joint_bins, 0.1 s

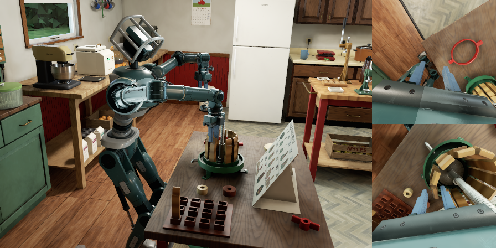R joints 115 43 -118 95 -73 79 77, 491 -225 193, 0 0 -100, 50 87 0, 32. L joints 127 68 -108 120 -70 98 -81, 360 289 282, 1 0 -100, 74 -68 1, 44. Torso joints 409. Base. Camera 633 -1721 799, -17 93 -34, 98 19 2

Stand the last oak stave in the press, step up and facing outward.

131 135 129 129 128 132 120 74 128 128 128 128 128 128 128 101 128 128 128 128
